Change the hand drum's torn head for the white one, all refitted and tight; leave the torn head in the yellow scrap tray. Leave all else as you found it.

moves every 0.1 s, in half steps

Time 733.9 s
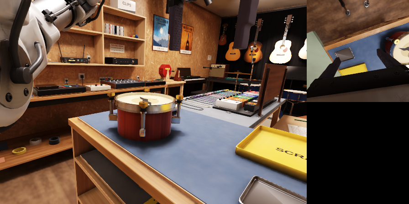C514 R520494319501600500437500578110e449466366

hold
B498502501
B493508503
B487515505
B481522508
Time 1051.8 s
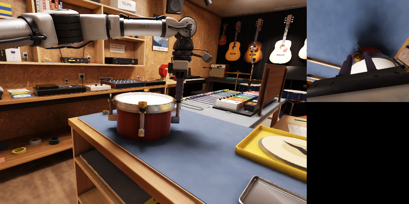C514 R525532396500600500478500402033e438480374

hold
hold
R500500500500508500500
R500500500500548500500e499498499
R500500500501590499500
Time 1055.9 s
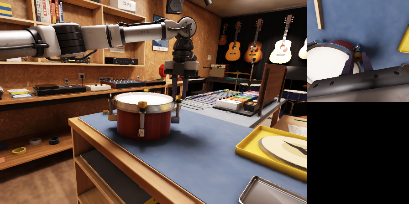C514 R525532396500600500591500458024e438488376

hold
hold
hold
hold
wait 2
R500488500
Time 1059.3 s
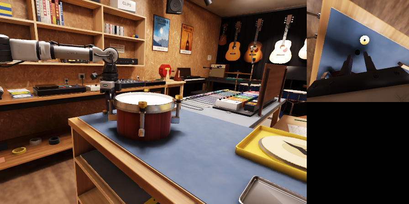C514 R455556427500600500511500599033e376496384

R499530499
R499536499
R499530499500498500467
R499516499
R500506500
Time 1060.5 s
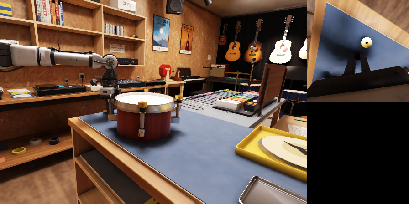C514 R455561427500600500510500599015e375500384

R500460497e501472499
R501444496
R501422493500496500500
R502406489499494501500
R506398481499494501500e505444491
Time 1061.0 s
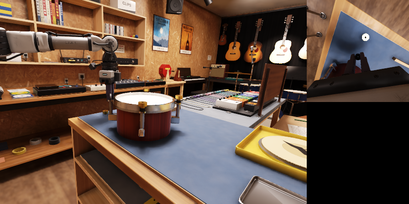C514 R455541424500600500507500600015e375491383

R510400468500494500500
R515418446500494500500
R518440424499494501500
R523468410499494501500e498468490
R524490405499494501500
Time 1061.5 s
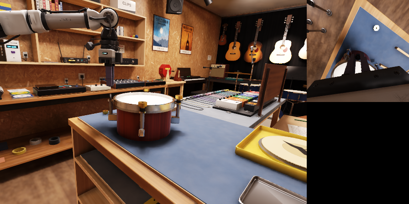C514 R460525406499600501502499600015e375479381

R519500420500494500500
R514502443
R509502470
R504500490497500500500
R501500499
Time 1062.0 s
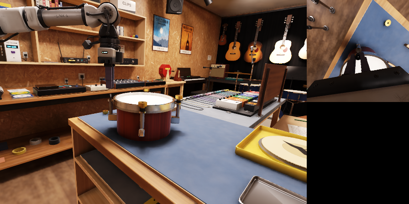C514 R463525396500600500499500600015e375478380

hold
hold
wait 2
R500514503
R500526503
R500526503
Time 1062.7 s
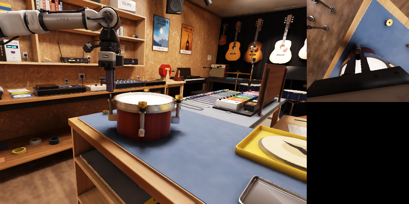C514 R463528396500600500500500600015e375480381

R499518501e497502500
R500514500
R500512500
R500508500
hold
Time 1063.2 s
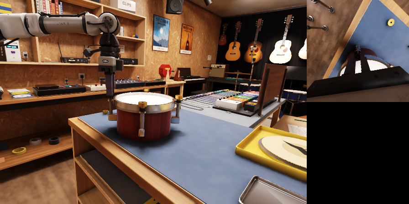C514 R463531396500600500500500600015e375481381

hold
R500508500
R500516500
R500518500
R499516501500500500513
R499510501
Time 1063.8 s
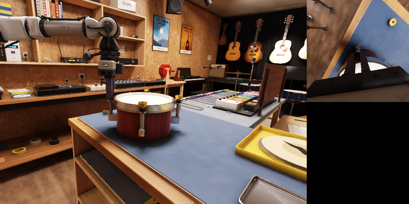C514 R463535396500600500499500600015e375483382

R500504500
hold
hold
hold
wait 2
R500492500
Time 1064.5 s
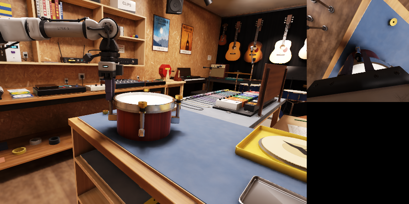C514 R463535396500600500500500600028e375483382

R500482500
R500478500
R500478503500496500500
R496472513501482499500e498478493
R490466526501464499505e495472490
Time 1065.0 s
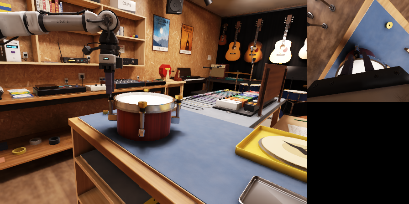C514 R462528398500600500490500600028e375480381

R482472543500438500500e495474490
R476484559500418500508e494480492
R472494569500410500500e495484493
R471496574500408500500e497486494
R471500571500408500500e501488496
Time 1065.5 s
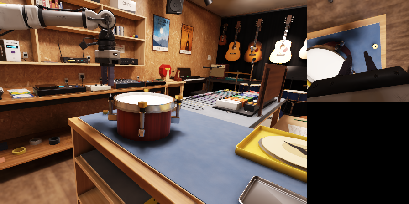C514 R455525415500600500423500563036e373474379

R473506568500410500505e503490497
R476516562500410500500e506496500
R478524553500408500500e506500503
R481534545500408500500e504506504
R485544537500408500500e504508504
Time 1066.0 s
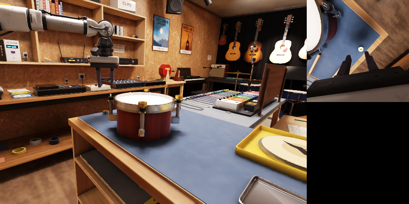C514 R449532430500600499402500482041e374474379

R487556529500408500500e503512506
R491564522501408501500e503514506
R494570516500410500500e503520508
R496572513500414500500e503522508
R496560510500426500500e505518507
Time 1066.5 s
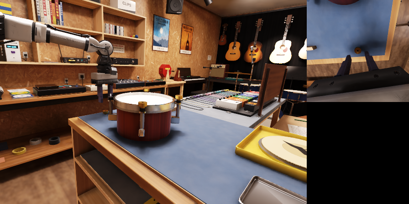C514 R447550435500600499447499415041e376478381

R496544507500444500500e502514504
R497524503500470500500e501504501
hold
hold
hold
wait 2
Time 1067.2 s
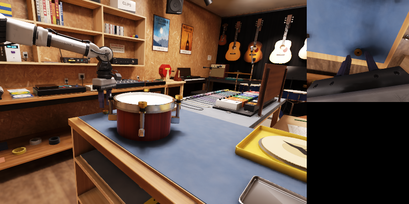C514 R447554435500600500464500407041e376480381

hold
R500516500
R497532500
R497536500
R500530500500500500460
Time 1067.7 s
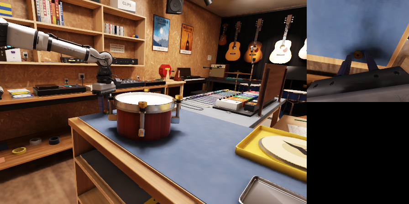C514 R446560435500600499464499407041e376483382

R501518499
hold
hold
hold
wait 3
R500490500
